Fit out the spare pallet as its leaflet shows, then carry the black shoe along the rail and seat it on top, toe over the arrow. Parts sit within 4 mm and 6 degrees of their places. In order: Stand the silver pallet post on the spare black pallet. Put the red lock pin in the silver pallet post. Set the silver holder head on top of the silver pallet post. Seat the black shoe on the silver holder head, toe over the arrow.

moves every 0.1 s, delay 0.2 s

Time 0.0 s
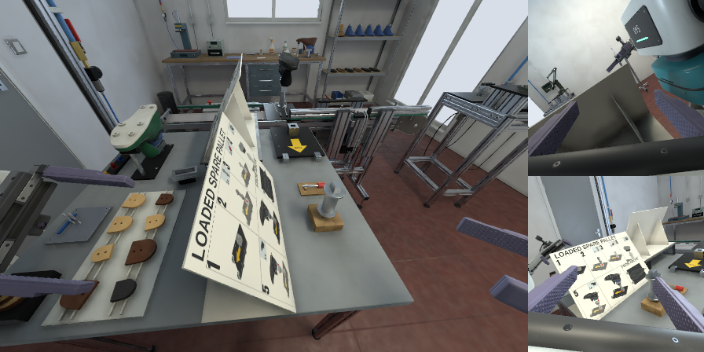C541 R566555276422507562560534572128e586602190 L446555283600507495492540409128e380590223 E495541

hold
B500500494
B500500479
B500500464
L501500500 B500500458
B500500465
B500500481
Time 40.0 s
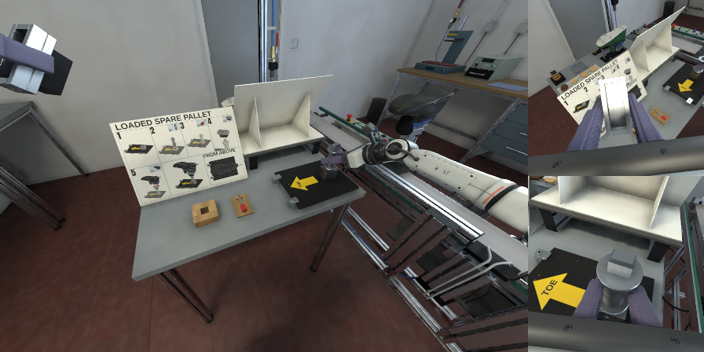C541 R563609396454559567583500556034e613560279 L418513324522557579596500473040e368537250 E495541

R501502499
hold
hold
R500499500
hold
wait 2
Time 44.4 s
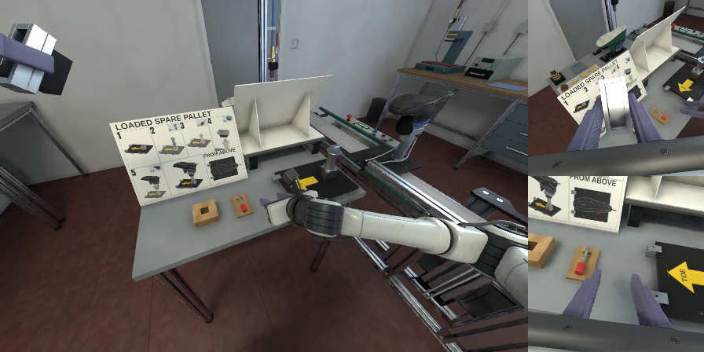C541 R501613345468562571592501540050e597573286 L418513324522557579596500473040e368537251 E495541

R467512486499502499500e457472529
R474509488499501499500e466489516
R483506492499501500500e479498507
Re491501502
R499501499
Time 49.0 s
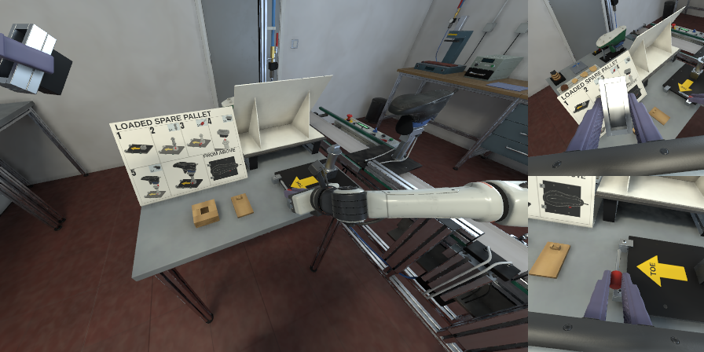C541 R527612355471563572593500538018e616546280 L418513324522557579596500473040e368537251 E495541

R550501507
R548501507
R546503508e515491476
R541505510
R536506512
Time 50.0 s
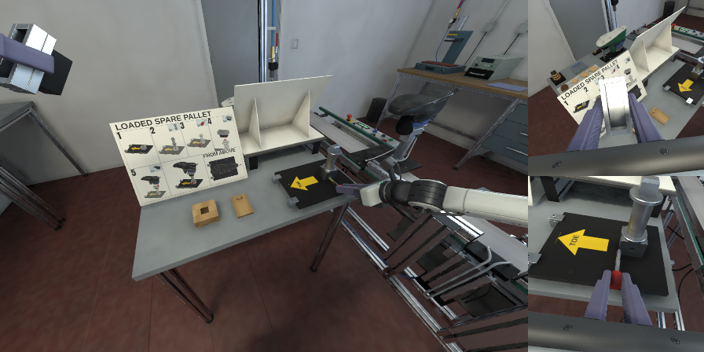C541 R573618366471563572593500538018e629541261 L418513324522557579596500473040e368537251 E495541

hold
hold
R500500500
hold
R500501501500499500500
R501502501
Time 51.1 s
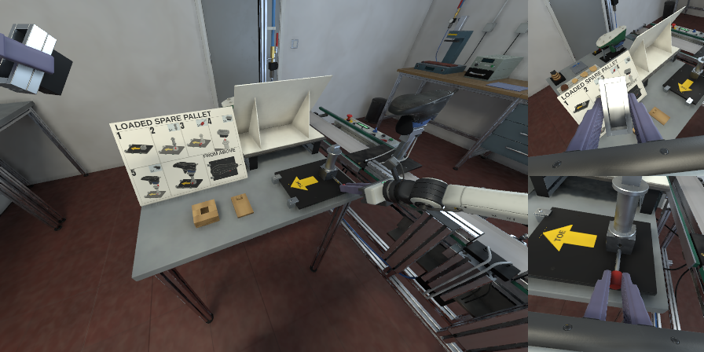C541 R576620368470563571592500538018e628541262 L418513324522557579596500473040e368537251 E495541

R498500503
R498500505
R498500505
R498500505
R498499505e497497506
R498499506e496496508
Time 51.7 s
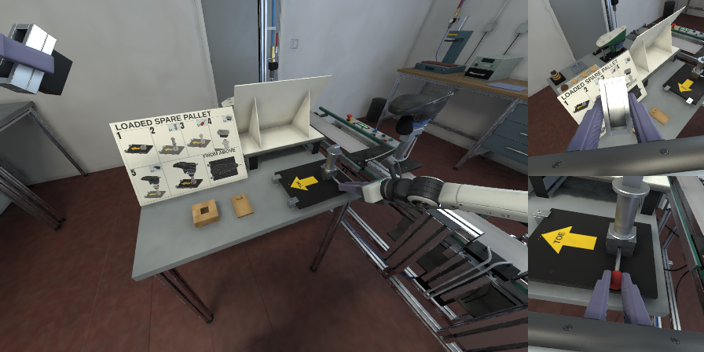C541 R575621370470563571592500539018e627541265 L418513324522557579596500473040e368537251 E495541

R497499508
R496499510
R500499500
R500497500
hold
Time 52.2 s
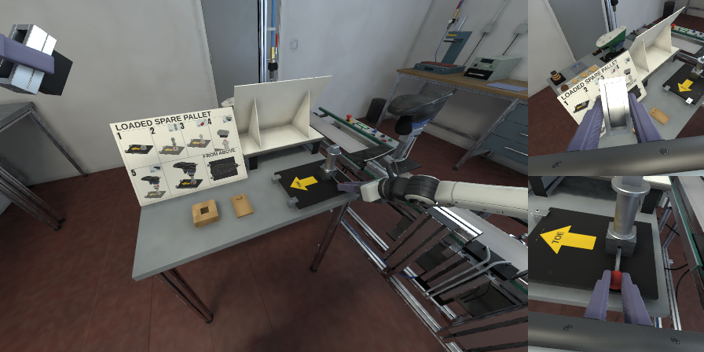C541 R575621371471564571592500538018e627540266 L418513324522557579596500473040e368538251 E495541

hold
R501500499 L501499500
hold
R501498500
R501497500500501500500
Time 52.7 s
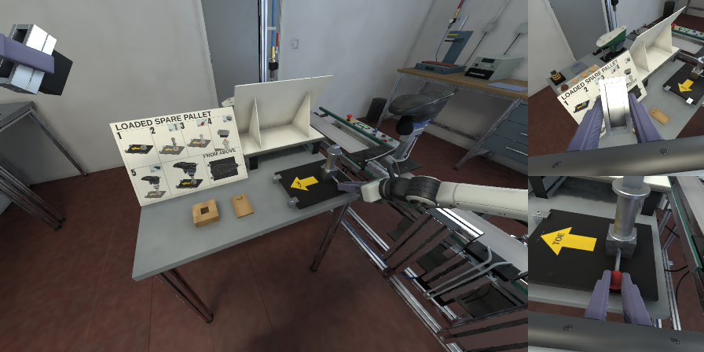C541 R575621371470563571592500538018e627541265 L418513324522557579596500473040e368537251 E495541

R500498501 L499499499
R498499503
R497499505
R498499505 L500500500
R498499506
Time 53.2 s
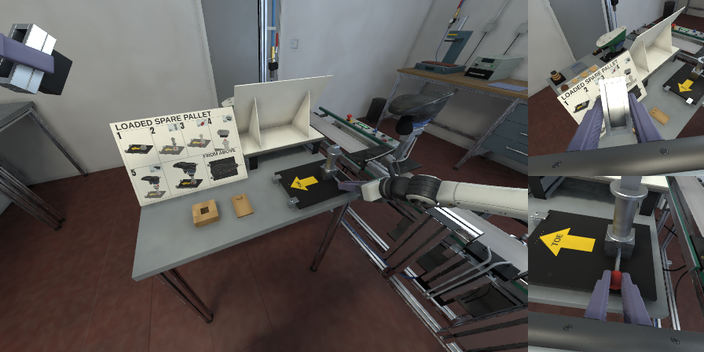C541 R575620371471564571593500538018e626540266 L418513324522557579596500473040e368537251 E495541

R498499506
R498498505
R498498505
R498499505
R498499505
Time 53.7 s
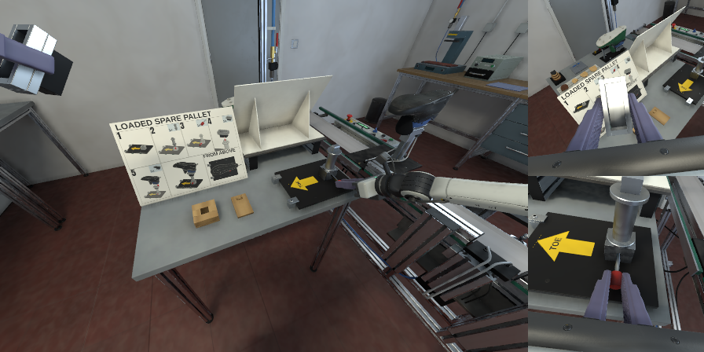C541 R574620374471564571593500538018e625540269 L418513324522557579596500473040e368538250 E495541

R498499505
R498499506
R499499506
R499499505
R498499505
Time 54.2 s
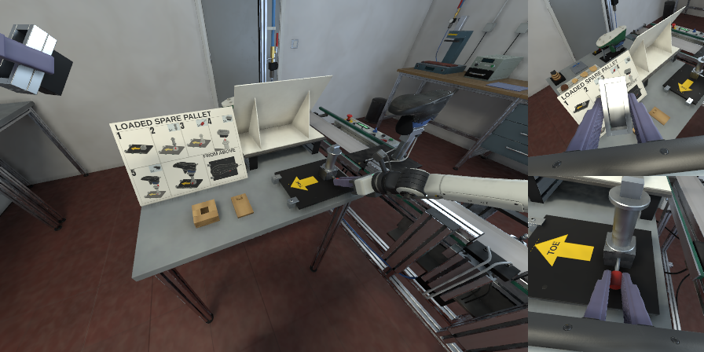C541 R573620377471564571593500538018e623540272 L418513324522557579596500473040e368538250 E495541

R498499505
R498499506
R498499506
R498499505
R498499507
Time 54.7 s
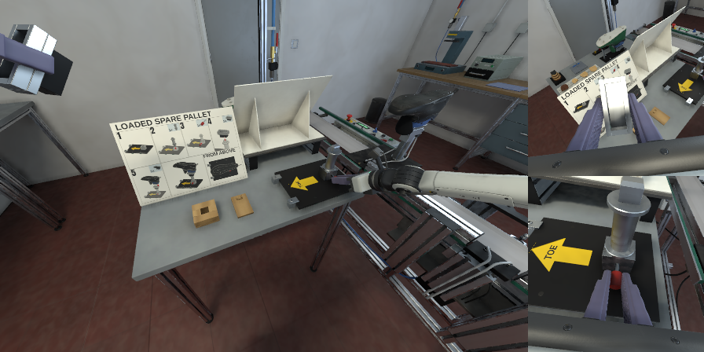C541 R572620380471564571593500538018e621539274 L418513324522557579596500473040e368538251 E495541

R498499506
R498499506
R498499506
R498499506
R498500505
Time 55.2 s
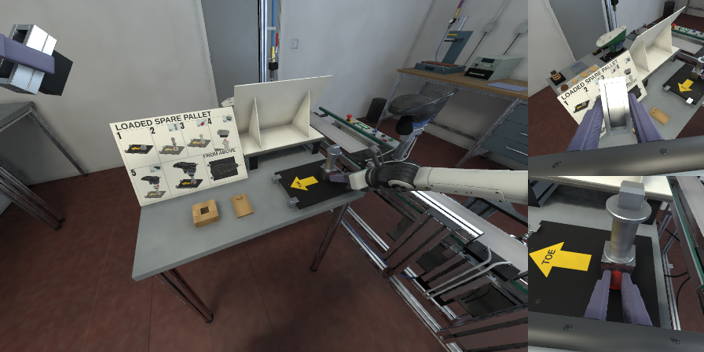C541 R571620382471564571593500538018e619539277 L418513324522557579596500473040e368538251 E495541

hold
hold
hold
R500500500500500500500
hold
hold
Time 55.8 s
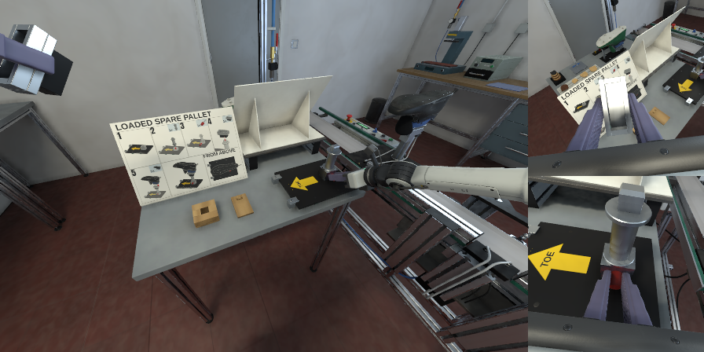C541 R570620384471564571593500538018e618538278 L418513324522557579596500473040e368538251 E495541

hold
R500500500
hold
hold
hold
R500500500500500500527
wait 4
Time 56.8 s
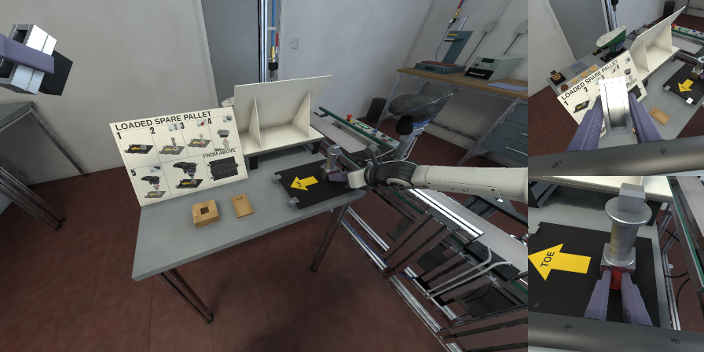C541 R570620383471564571593500538035e619538277 L418513324522557579596500473040e368538250 E495541

hold
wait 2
R503493494501500500500
R506486487
R508478479
R507472474500499501508e520492469
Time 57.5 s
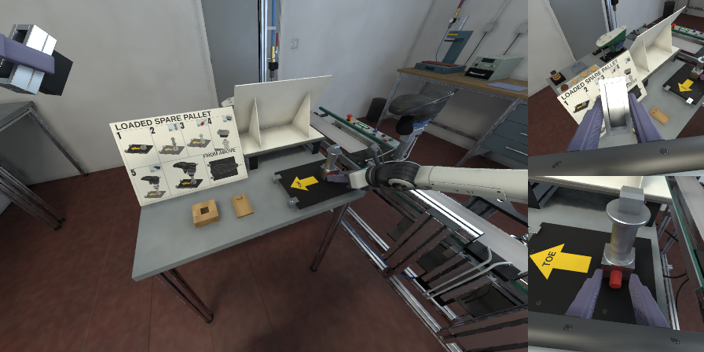C541 R571617381471563572593499537045e621538274 L418513324522557579596500473040e368538250 E495541

R500465474500498501500
R491459476501498500517
R485455478501497500500
R483454479501497501510
R482454480500497501500
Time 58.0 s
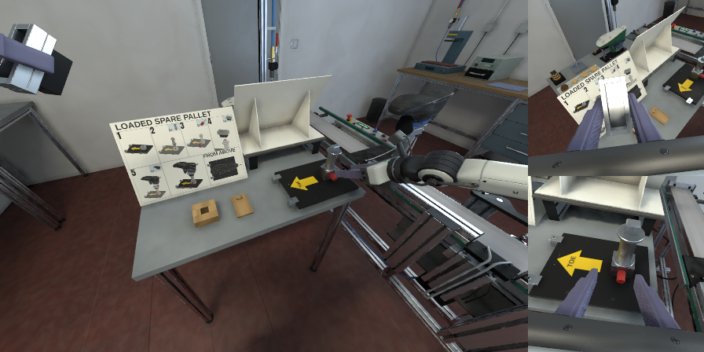C541 R570596367469562572592500540062e630534258 L418513324522557579596500473040e368537251 E495541

R482453480500497501509
R482453480501496501500e502493490
R482453480501496500509e502492492
R483453480501497500500e501492494
R483454480501497501509
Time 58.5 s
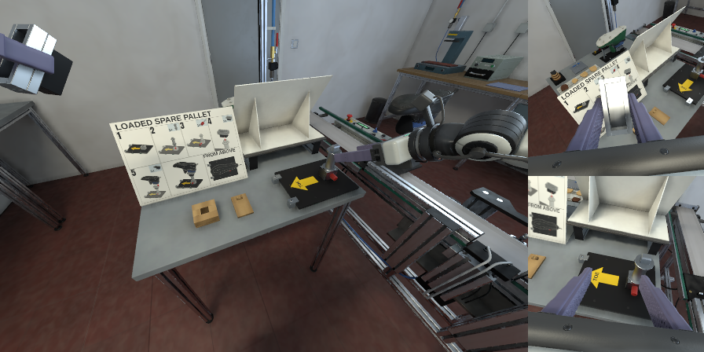C541 R560571356464560571589500545089e633531251 L418513324522557579596500473040e368538251 E495541

R482454480501497501500
R482454480500497501508
R483454480500497501500
R483453480501497500509
R482453480501497500500e494479504
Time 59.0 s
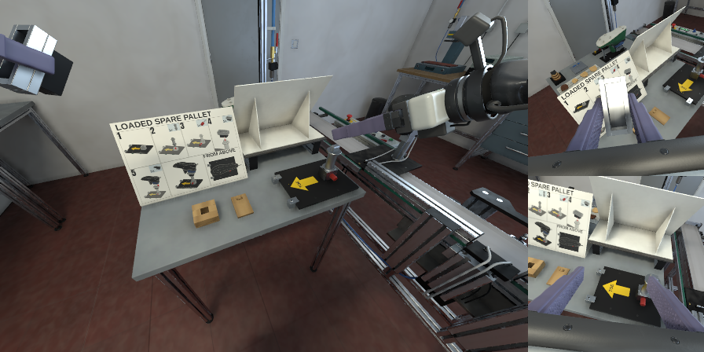C541 R551545345459559570587500550106e632526250 L418513324522557579596500473040e368538250 E495541

R483454481501497501509
R484455481501497501500
R484458482501497501503
R487467486501497500500
R492478490
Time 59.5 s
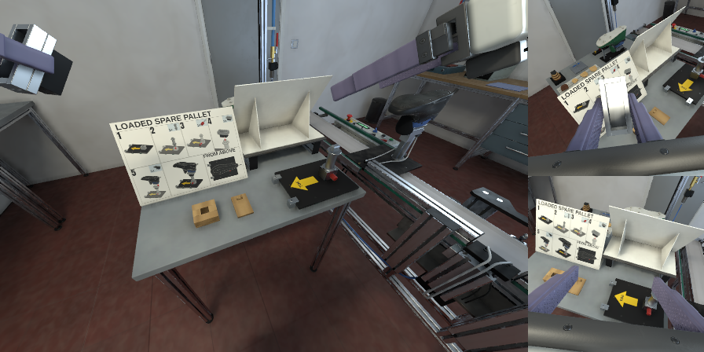C541 R541519334455557569584500555127e628515253 L418513324522557579596500473040e368537251 E495541

R497489496
R499496499
hold
hold
B500500498
B500500491
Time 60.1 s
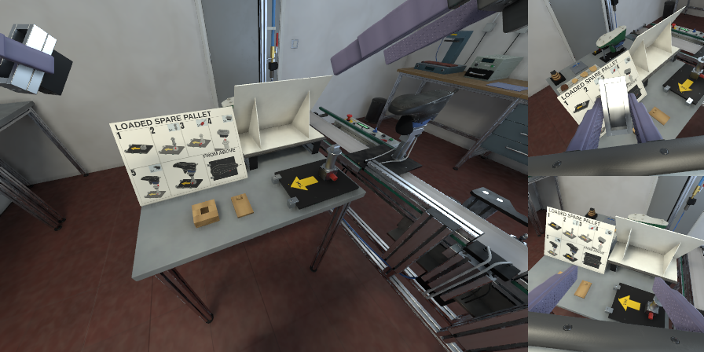C541 R539513332454557568583500556127e627512253 L418513324522557579596500473040e368537251 E495541

B500500482
B500500472
R501500500 L501499500 B500500463
B500500455
L501499500 B500500448
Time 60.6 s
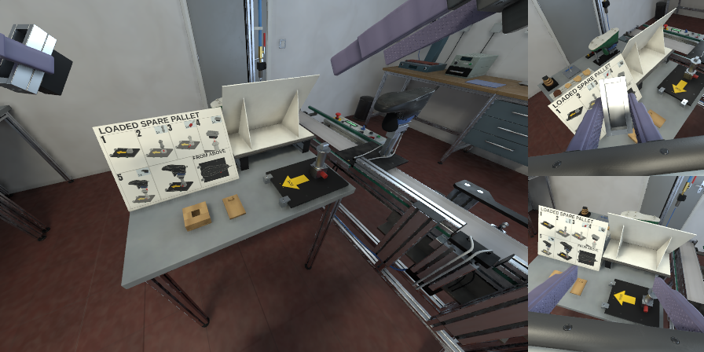C541 R539513332454557568583499556127e627512253 L418513324522557579596500473040e368537251 E495541

R501500499 L501499500 B500500441
L501499500 B500500434
B500500429
R501500500 B500500426
B500500423
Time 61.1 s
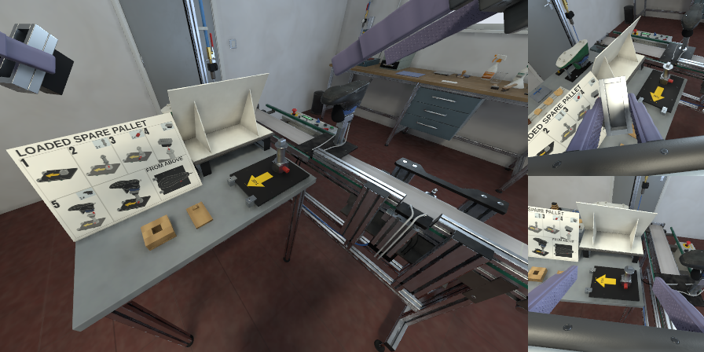C541 R539513331454557568583500556127e627512253 L418513324522557579596500473040e368537251 E495541

B500500421
L501499500 B500500421
B500500422
B500500424
B500500427
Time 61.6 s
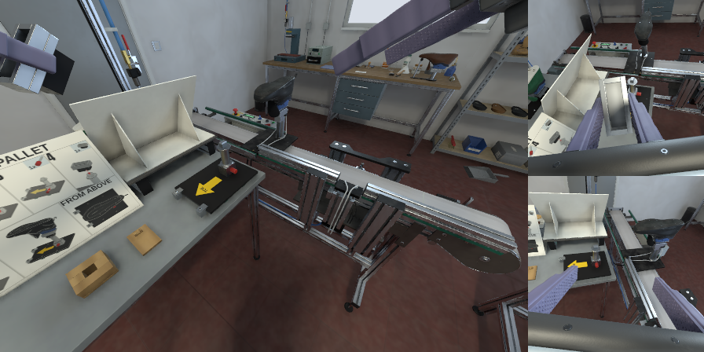C541 R539513332454557568583500556127e627512253 L419513324522557579596500473040e368537251 E495541

B500500431
B500500436
B500500442
L499500499 B500500449
B500500457
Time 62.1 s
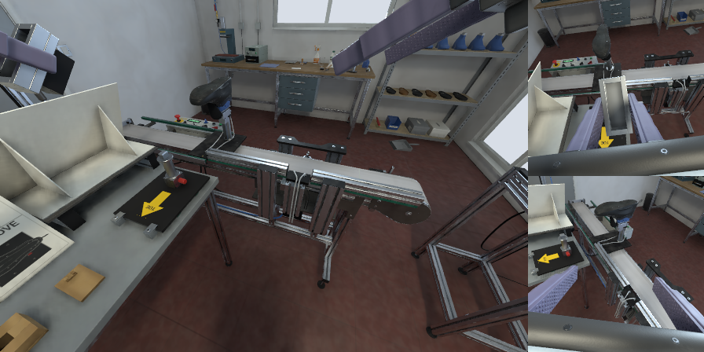C541 R539513332454557568583500556127e627512253 L419513324522557579596500473040e368537251 E495541

R499500500 L499499499 B500500466
B500500475
B500500484
R499500500 L499499499 B500500493
B505500497
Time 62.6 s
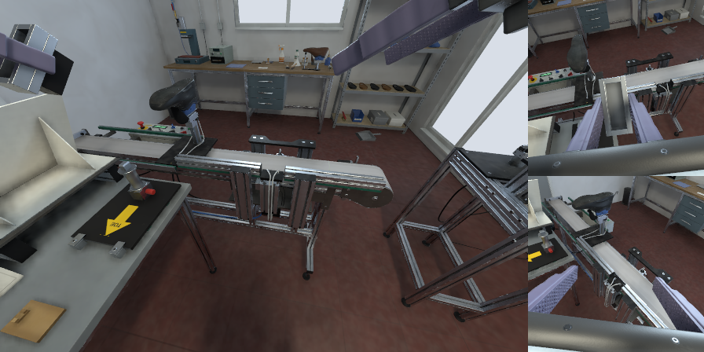C541 R539513332454557568583500556127e627512253 L418513324522557579596500473040e368537251 E495541

B515500494
B526500489
B537500485
B546499481
B553499478
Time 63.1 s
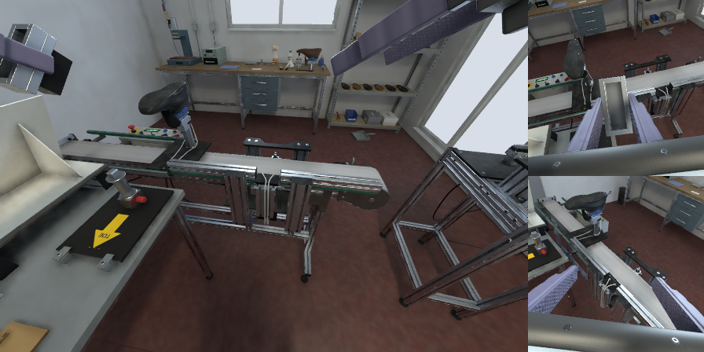C541 R539513332454557569583499556127e627512252 L418513324522557579596500473040e368538248 E495541

L501500501 B559499475
B563498473
B564498473
R501500500 B564498473
B562498474
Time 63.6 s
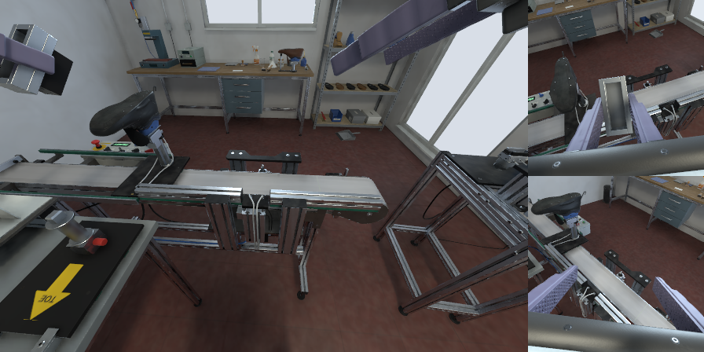C541 R539513332454557568583499556127e627512251 L418513324522557579596500473040e368537246 E495541

B559499475
B553499478
B545499481
B536499485
R500499498 B526500489
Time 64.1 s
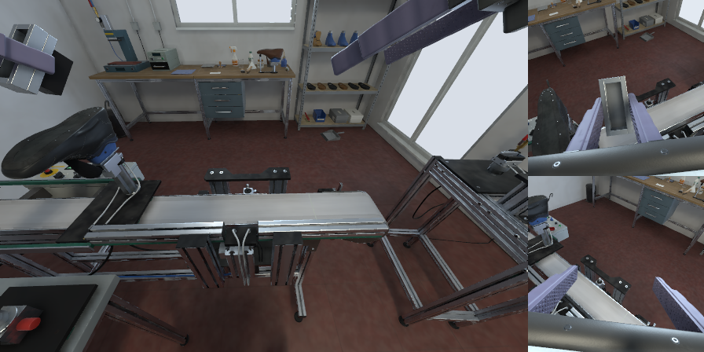C542 R539513332454557568583500556127e627512253 L418513324522558579596500473040e368537250 E495541

B515500493
hold
hold
hold
hold
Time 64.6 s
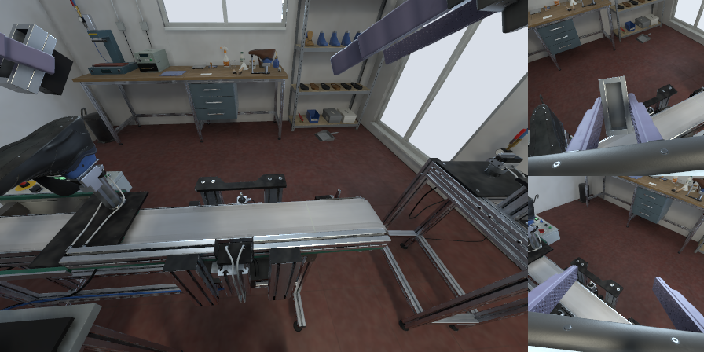C541 R539513332454557568583500556127e627512254 L418513324522557579596500473040e368537251 E495541

hold
hold
L500499499
hold
hold
E503500
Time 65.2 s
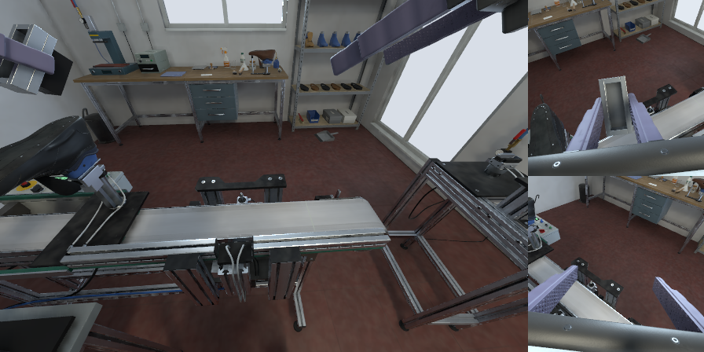C541 R539513332454557568583499556127e627512253 L418513324522557579596500473040e368537251 E495541

E520498
E547494
E580490
E610487
E633484
E644483
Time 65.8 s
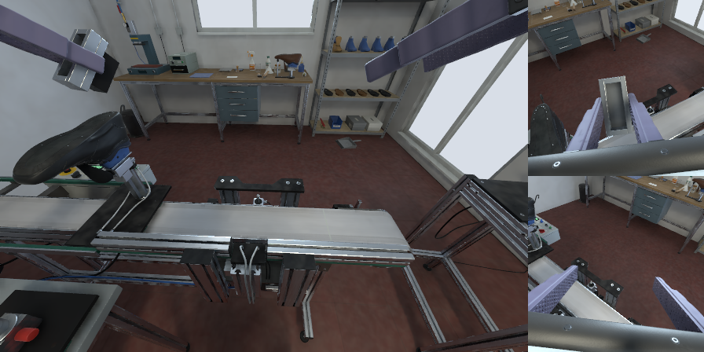C540 R555514323466557575591500541127e629512231 L435513336535557574590500457040e374538272 E505540

E645483
E634484
E612487
E582490
hold
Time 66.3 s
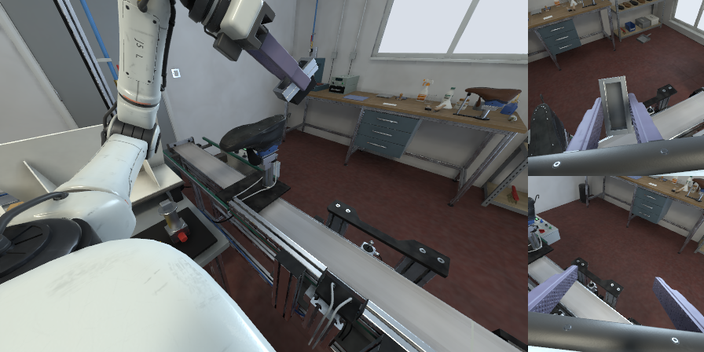C535 R607516251532557576592499461127e590514134 L534515347578557525531500405040e445540349 E552535

hold
hold
hold
hold
hold
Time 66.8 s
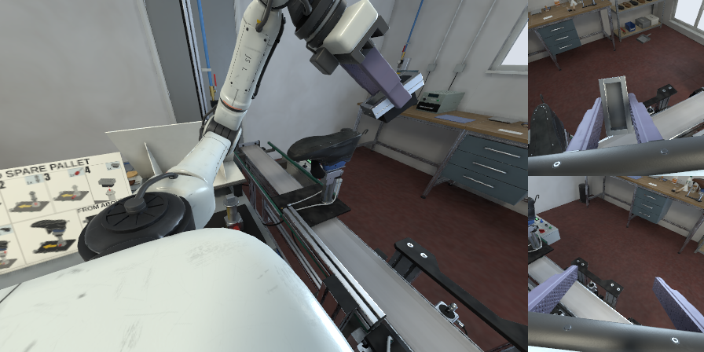C533 R609517226548557567582499442127e568515116 L559516336582557507509500400040e473541357 E565533

hold
L492505502500499502500
L482512505499498504500
L470520508498497506500
L461527511497496509500
L457530512497495511500
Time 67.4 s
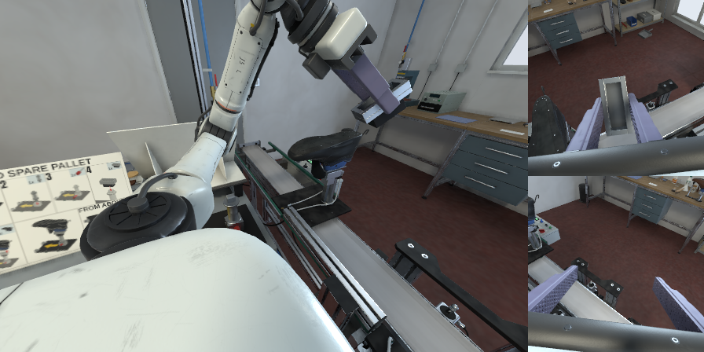C533 R609517226548557567582500442127e568515116 L552521338578562509512499401040e465542357 E565533

L457531512497495511500
L457530511498496511500
L455529511498496511500e424472463
L455529511497495510500e438478460
L456529512497495510500
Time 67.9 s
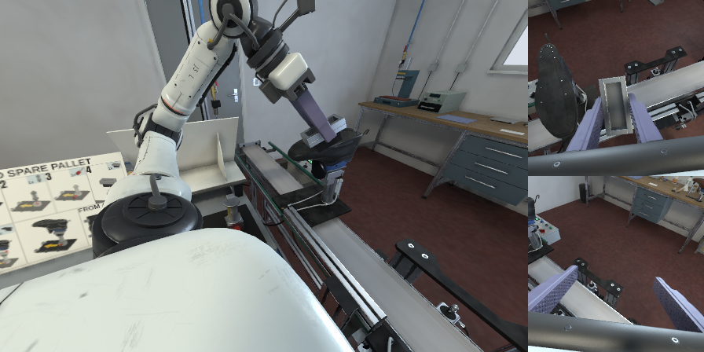C533 R609517226548557567582500442127e568515116 L531537344564576511520498402040e437538350 E565533

L456530513497495511500
L455530513497495511500
L455530512498495511500
L456529511498495511500
L456529511497495511500
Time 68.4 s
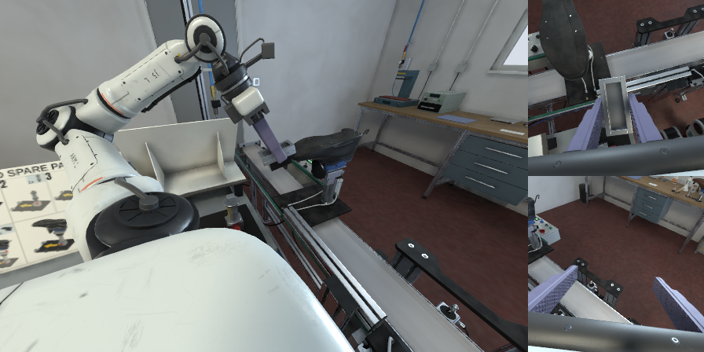C533 R609516226548557567582500442127e568515116 L506554351548587512529497404040e411531331 E565533

L456529511497495511500
L456529511498495510500e489503481
L460528510498496510500e490506485
L470527507498497508500e493505489
L482527505499498505500
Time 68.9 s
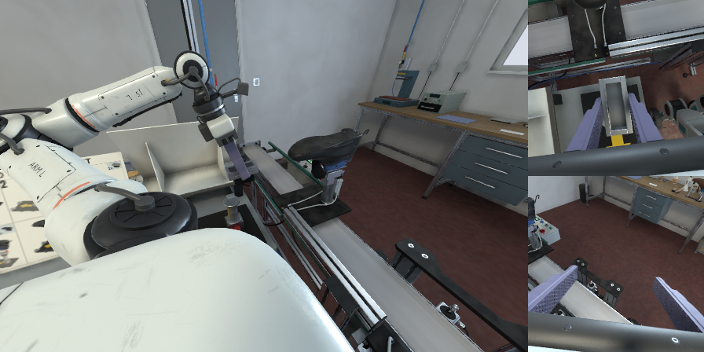C533 R609516226548557567582500442127e568515116 L482571358529595511538499408040e401531317 E565533

L492523502
L497517500
L500509500
hold
hold
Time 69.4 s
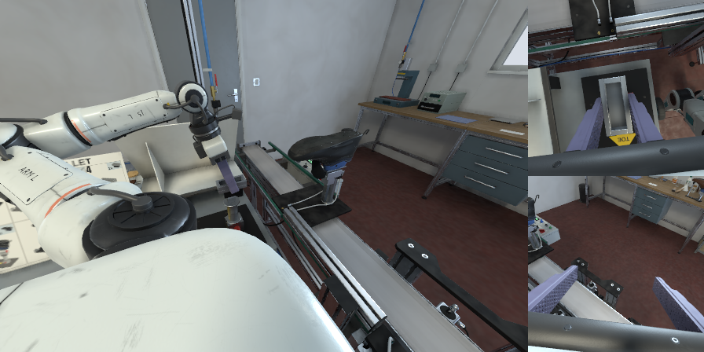C533 R609516226548557567582500442127e568515116 L475583359523597510541500409040e399533312 E565533

hold
L498499500
L496500500500499501500
L495501500
L496502500
L498503500
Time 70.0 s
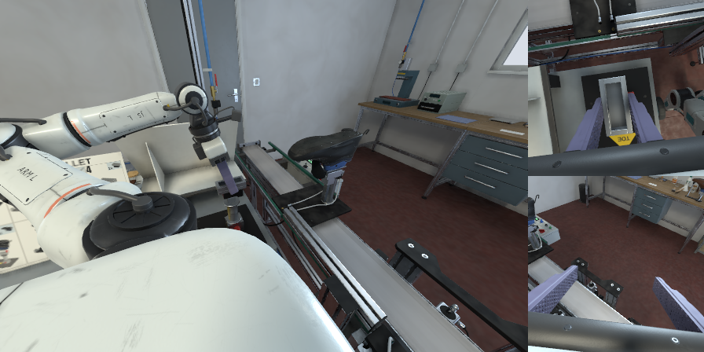C533 R609516226548557567582499442127e568515116 L474584359522597510541500409040e398533311 E565533

L500505500
L500505500
L500504500
L500504500
L500505500
